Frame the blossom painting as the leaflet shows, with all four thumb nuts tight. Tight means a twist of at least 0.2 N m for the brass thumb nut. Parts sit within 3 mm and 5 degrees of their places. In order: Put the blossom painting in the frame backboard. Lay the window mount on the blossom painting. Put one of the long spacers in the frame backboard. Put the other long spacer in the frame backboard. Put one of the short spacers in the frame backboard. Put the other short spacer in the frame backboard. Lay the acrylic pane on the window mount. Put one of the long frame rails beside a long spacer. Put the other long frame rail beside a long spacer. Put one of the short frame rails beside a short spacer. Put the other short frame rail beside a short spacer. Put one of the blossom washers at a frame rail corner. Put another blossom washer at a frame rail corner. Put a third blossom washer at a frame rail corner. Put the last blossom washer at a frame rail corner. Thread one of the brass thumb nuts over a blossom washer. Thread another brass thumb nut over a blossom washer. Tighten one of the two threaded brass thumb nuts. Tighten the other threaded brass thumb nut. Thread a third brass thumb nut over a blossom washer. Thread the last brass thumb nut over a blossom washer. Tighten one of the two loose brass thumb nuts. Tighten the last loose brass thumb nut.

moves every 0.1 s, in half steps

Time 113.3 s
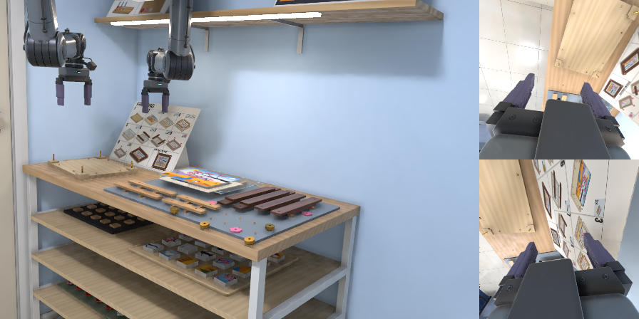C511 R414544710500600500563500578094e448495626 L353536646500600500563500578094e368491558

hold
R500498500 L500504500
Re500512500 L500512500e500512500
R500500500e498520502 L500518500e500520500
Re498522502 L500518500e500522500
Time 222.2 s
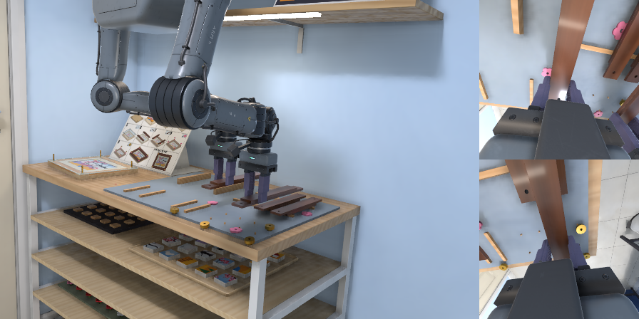C511 R516583536500600500578500438035e475514456 L491583577500600500578500437036e402521586

R466500474 L437500450
R479500483 L451500459
R491500491 L466500470
L477500482
L488500493
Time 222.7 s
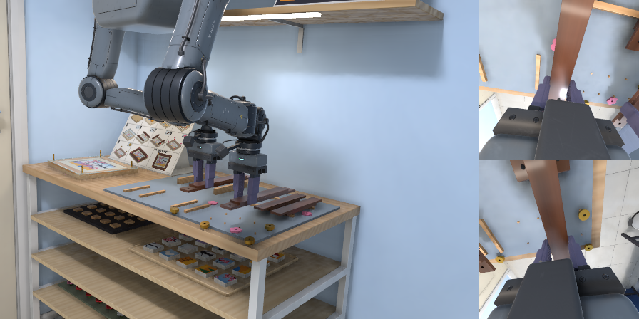C511 R510583531500600500578500437035e474511450 L479583567500600500578500437036e393519591

L496500498
hold
hold
hold
B500503505
B501507513
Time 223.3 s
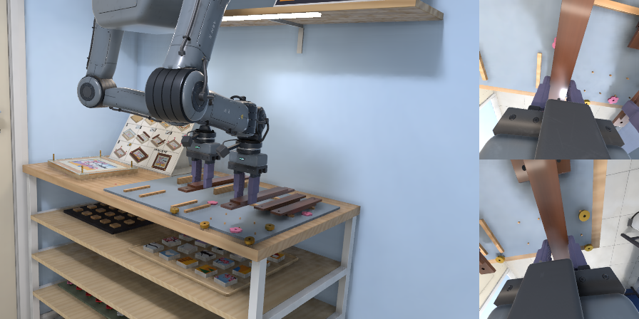C511 R510583532500600500579500438035e475511451 L478583567500600500578500438036e392519591

B502513523
B503518532
B503523540
B503527548
B504531556
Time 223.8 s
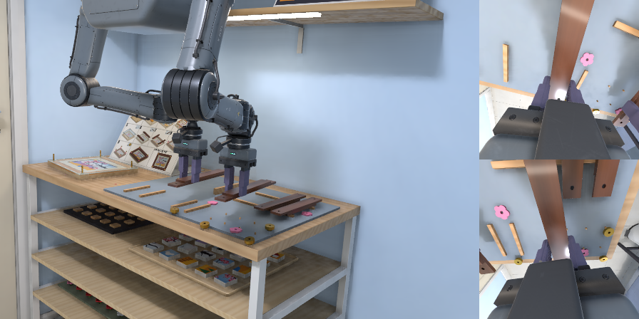C511 R502583552500600500587500451035e479511464 L465583582500600500587500450036e379519592

B504534562
B504537567
B504540572
B504542576
B504544579
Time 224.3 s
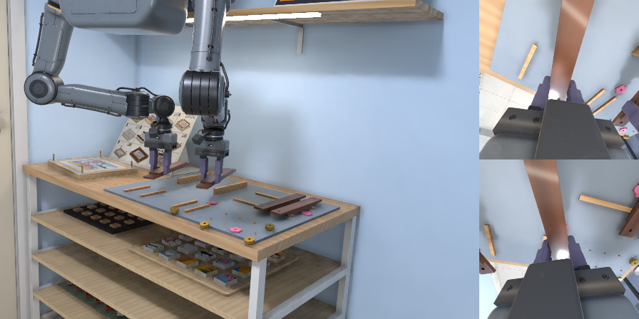C511 R481583585500600500597500476035e482511492 L437583603500600500597500475036e352519590

B504544580
B504544579
B505544578
B505543576
B504541574
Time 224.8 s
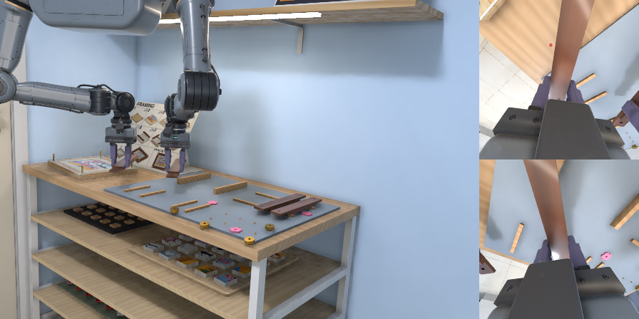C511 R451583610500600500600500503035e477511525 L404583616500600500600500502036e323519578

B504539570
B504536564
B503532558
R502498500 B503528551
B503524543
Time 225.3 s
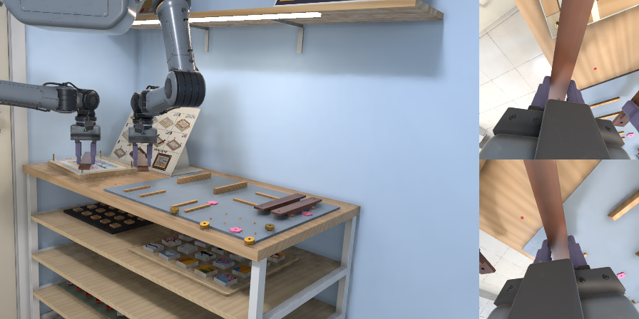C511 R418583625500600500596500528035e465511548 L371583618500600500596500527036e303519563

B503519535
B502514526
B502509517
B501504508
hold
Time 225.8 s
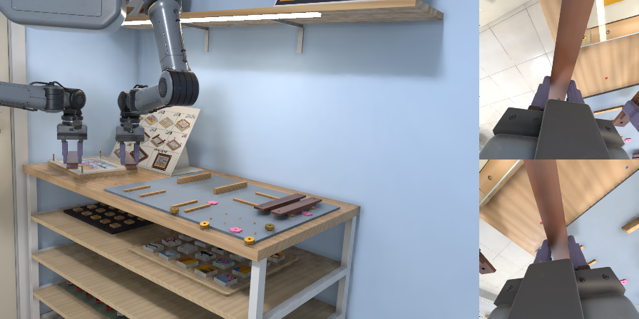C511 R408583628500600500594500535035e460511556 L362583618500600500594500534036e297519557

hold
hold
hold
R493500516500496500500 L495498514500496500500
R488500535500494500500 L490498529500490500500
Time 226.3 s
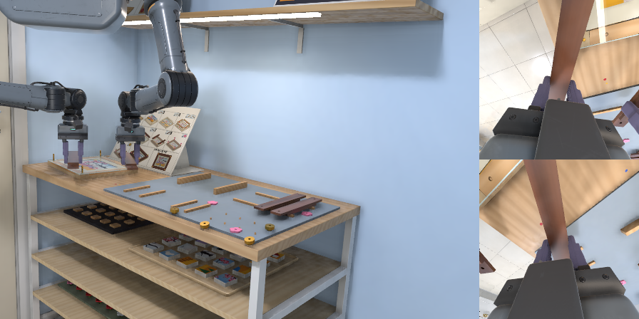C511 R408583630500600500593500537035e459512556 L362583620500600500593500536036e298519557

R480498561500490500500 L482500553500482500500
R473498576500484500500 L477500571502474500500
R468500590502482500500 L472498582502470500500
R466500594502482500500 L470498586500470500500
R466498596500482500500 L472500582500472500500
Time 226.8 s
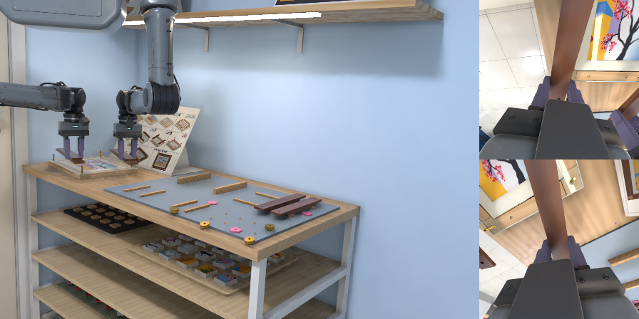C511 R400583653500600500586500551035e445520572 L355583640501600499581500559036e308521563

R466498596500482500500 L475500574502474502500
R466500596502482500500 L480504557502478502500
R466500594502480502500 L485510541500484500500
R468498588502482502500 L493516522500492500500
R468498582502484500500 L497516508
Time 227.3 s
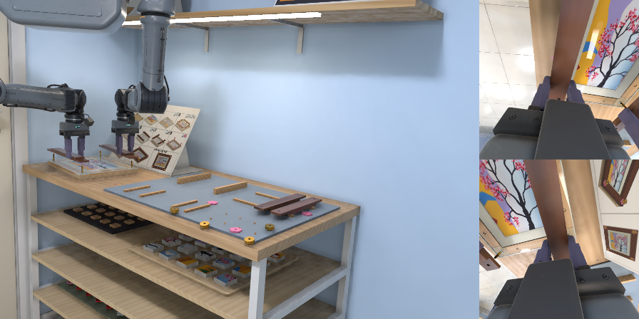C511 R390583678500600500576500565035e432522596 L351586652500600499571500570036e315522571

R475504569500486500500 L500510500
R482508553500490500500
R490514529502494500500 L500500500
R495518510
R500512502
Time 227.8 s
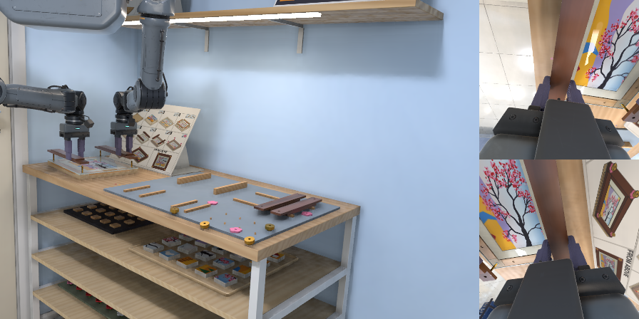C511 R387587688500600500571500570035e429519609 L351587652500600500571500570036e315522571

hold
hold
hold
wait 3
R500506498500500502500 L500506500
R500512498498500502500 L500512500502500500500
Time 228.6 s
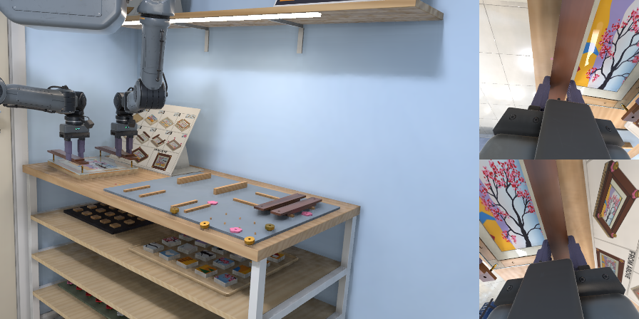C511 R387588688500600500571500570035e429519609 L351587652500600500571500570036e315522571

R500514500 L500514500
R498514502 L500514500
R500520500 L500520500
R500528500 L500528500
R500528500 L498528498
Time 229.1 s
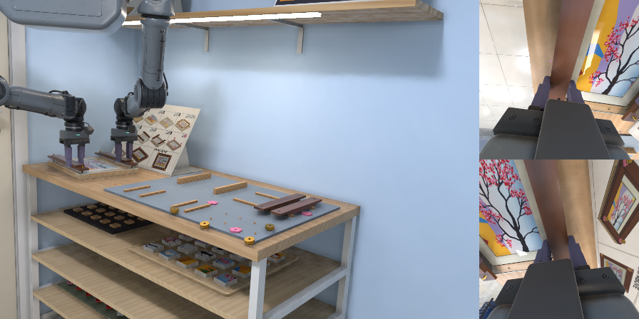C511 R387593688500600499571501570035e429519611 L351593652500600500571500570036e318522571

R500522500 L498522500
R500512500 L498512500
hold
hold
R502502500500500500510 L500502498500500500510
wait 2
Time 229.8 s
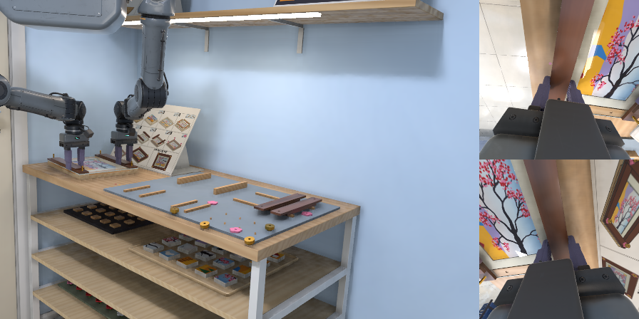C511 R387596688500600500571500570036e429519611 L351595652500600500571499570036e319522570

hold
R500500500
L500500502
R500490500 L500492502
R500472500 L500476500
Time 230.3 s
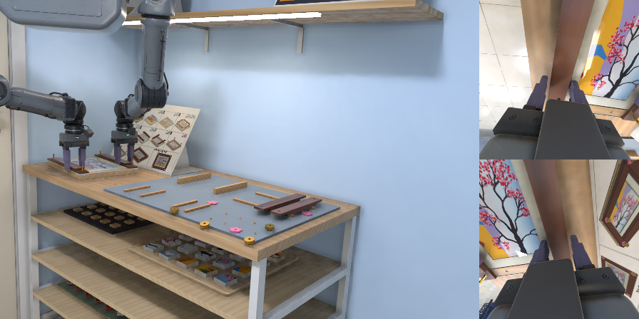C511 R387594688500600500571501570045e429519611 L351594652500600500571500570046e319522570

R507456492 L500462500
R521444481 L500454500
R545454463 L500458500
R566478446 L500470500
R579498435 L500484498
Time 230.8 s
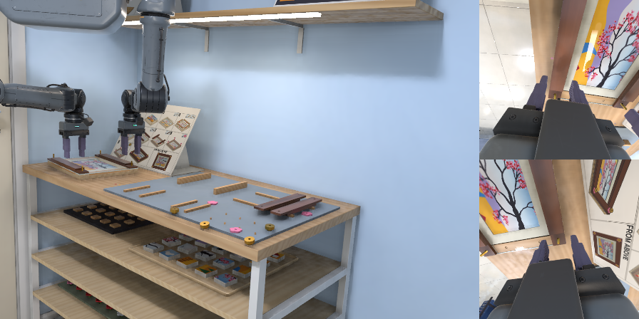C511 R398584679499600500571501570045e432522598 L350584652500600500571499570046e314522571

R581502433
R570502441
R557500454
R542500467
R530500478
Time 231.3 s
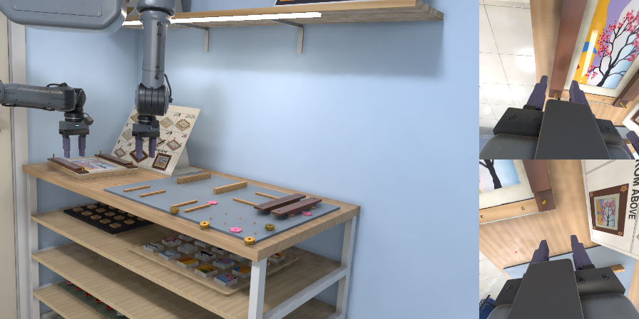C511 R414584665499600500571501570045e437522580 L351584652500600500571500570046e314522571

R517500487
R506500494
hold
hold
B500498498
B499493491
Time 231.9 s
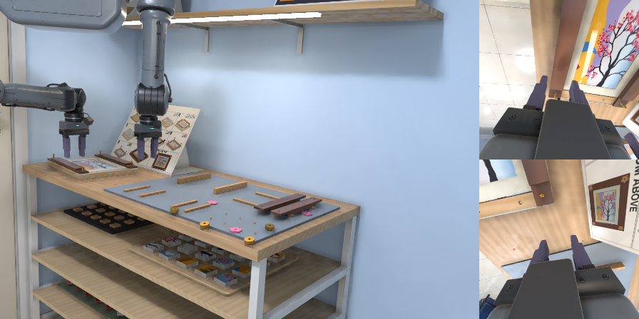C511 R416584664499600500571501570045e437521578 L351584652500600500571500570046e314522571

B498487482
B498480473
L504500500 B497473464
B496467455
B495462447
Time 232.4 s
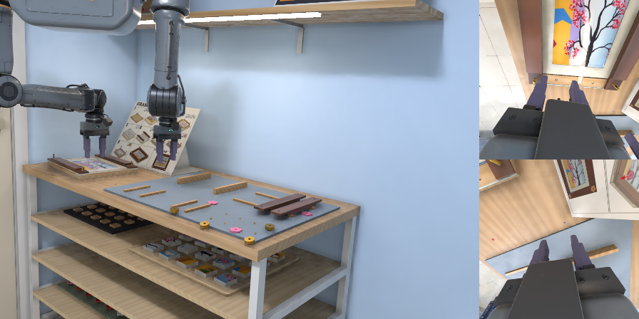C511 R439584659499600500579501561045e450521571 L372584655500600500579500561046e327522578

B494457441
B493452435
B492448430
B491446425
R500502498 B490444422
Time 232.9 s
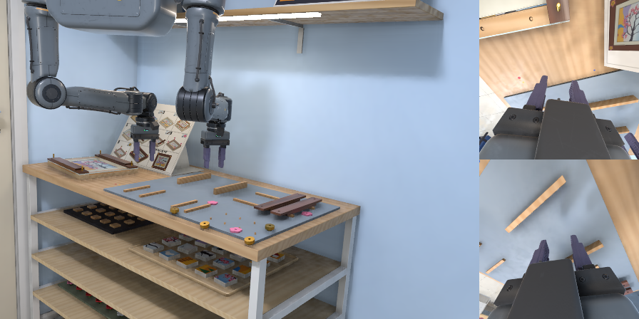C511 R487584639499600500592501539045e475521550 L422584651500600500592500539046e358522589

B490443421
B490442421
B491442421
B491443422
B491445425
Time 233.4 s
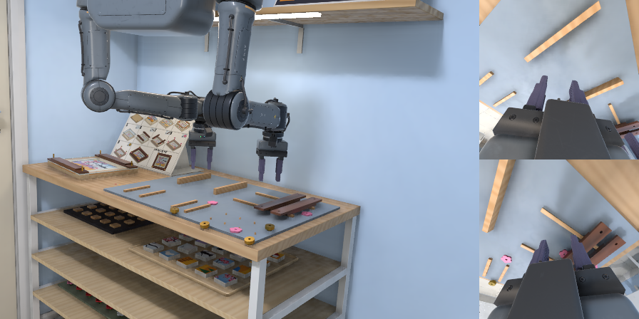C511 R535584599499600500600501509045e496521519 L476584630500600500600500510046e396522590

B492448429
B493452434
B493456439
B494461446
B495466453
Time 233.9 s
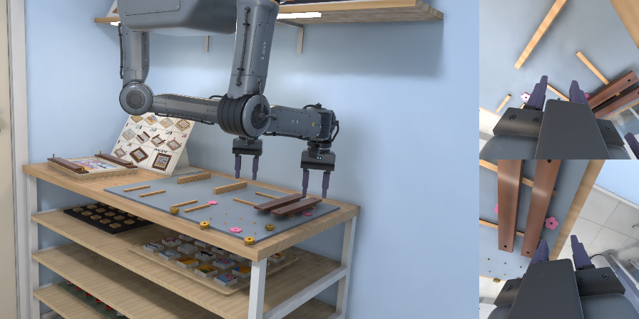C511 R563584557499600500599501485045e506521489 L514584602500600500599500485046e426522583

B497472461
B498478470
B498485480
B499492489
hold
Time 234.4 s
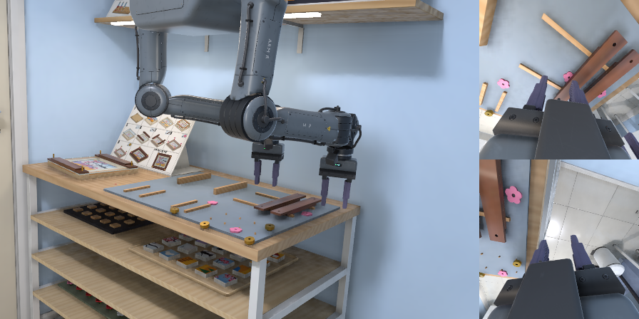C511 R571584538499600500597501475045e508521476 L527584588500600500597500475046e438522578

hold
hold
hold
hold
hold
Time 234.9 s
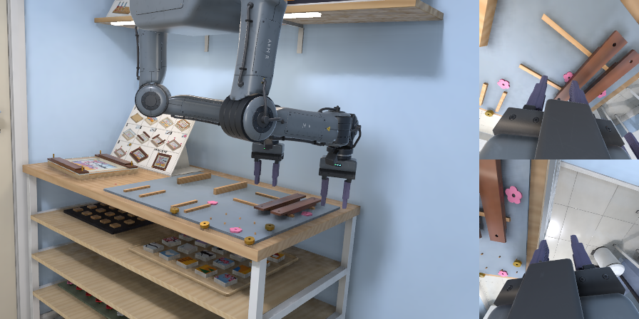C511 R571584539500600500597501475045e508521476 L527584588500600500597499475046e438522578

hold
L505504490500510500500
L512508477500520500500
L518512465500532500500
L523514459500540500500
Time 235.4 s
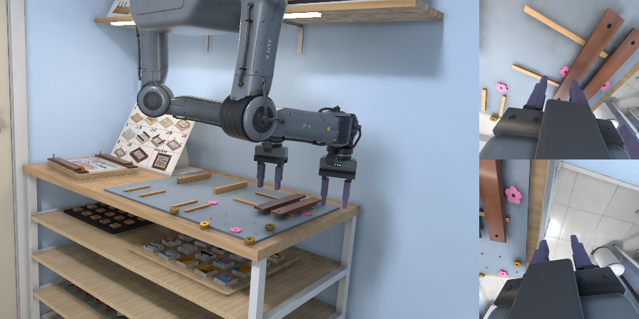C511 R571584538500600500597501475045e508521476 L530586583500600500590500457046e440522577

L521514459500538500500
L518512465500532500500
L514510475500524500500
L509506485500516500500
L503502492
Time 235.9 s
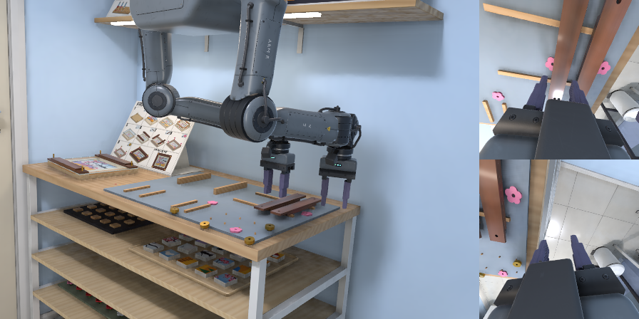C511 R571584539500600500597501475045e508521476 L534589575500600500578500437046e444522577

hold
hold
hold
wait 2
L500514500
L500528500
